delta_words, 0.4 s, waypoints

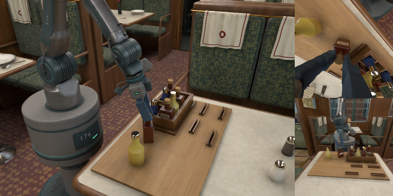R -3 496 743, 27 96 -2, 5 0 100, 24. Base. Camera 619, -1 50 87, 100 1 0

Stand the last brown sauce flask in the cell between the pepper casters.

R right 2 up 68 away 3 cw 1 close 8 B500500500
